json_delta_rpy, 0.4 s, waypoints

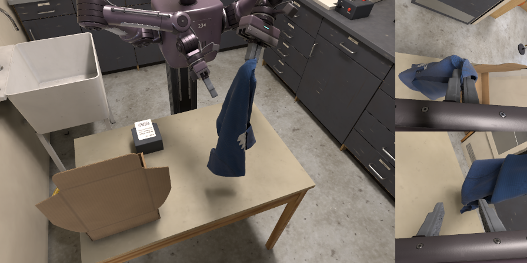R 468 -40 1118, 70 25 -66, 71 -27 65, 53. L 642 -17 1341, 54 -46 -71, -6 -86 51, 3. Base. Camera 1176 -356 1759, -63 23 -74, 33 94 0

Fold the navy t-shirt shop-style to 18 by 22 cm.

{"right": {"position": {"x": 0.0, "y": 1.1, "z": 0.2}, "rotation": {"roll": 0.1, "pitch": 0.3, "yaw": -0.2}}, "left": {"position": {"x": -0.3, "y": 17.5, "z": -1.0}, "rotation": {"roll": -8.1, "pitch": -10.7, "yaw": 3.7}, "grip": 0.00}, "base": {"forward": 0.4, "left": 0.3, "turn_left": 0.0}}
